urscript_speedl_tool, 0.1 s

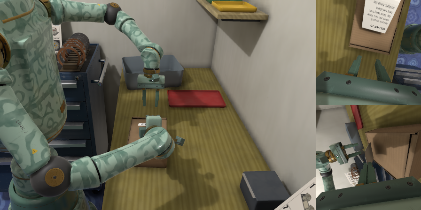R -15 554 761, -15 38 91, 0 92 -38, 0. L -15 571 948, -1 98 -21, -100 -1 2, 40. Base. Camera 1507, 2 52 85, 100 -3 0

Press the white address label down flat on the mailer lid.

speedl(in_tool([0.007, 0.041, 0.027, 0.00, 0.00, 0.00]), a=5) # right
rq_move(255) # right
speedl(in_tool([0.000, 0.000, 0.000, 0.00, 0.00, 0.00]), a=5) # left
rq_move(163) # left
set_base([0.000, 0.000, 0.00])
